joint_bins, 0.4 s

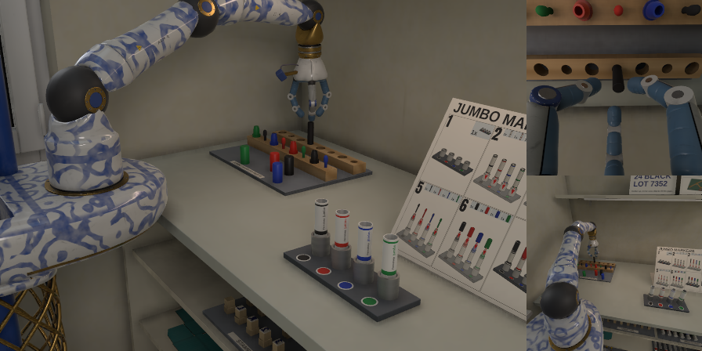R joints -19 63 -29 40 27 78 -57, 700 108 120, 4 1 -100, 53 84 3, 35, tips 0 -25 146, 22 13 146, -22 13 146. Torso joints 490. Base. Camera -291 -1138 522, 53 78 -34, 83 -56 -1

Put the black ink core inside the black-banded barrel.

129 133 129 120 128 131 131 64 128 128 128 128 128 128 128 128 128 128 128 128 128
